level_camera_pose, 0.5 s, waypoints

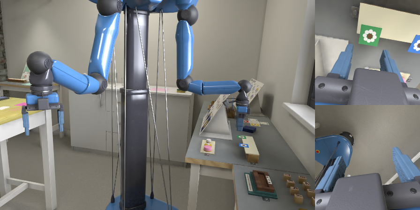R -376 280 792, 0 100 0, -89 0 -46, 94. L 465 397 1275, 0 100 -1, -25 -1 -97, 55. Base. Camera 1318, 1 22 98, 100 -4 0
R406570448500600500411500454094 L616599569500600499475499403055 B500500500

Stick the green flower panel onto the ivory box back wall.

L616611568
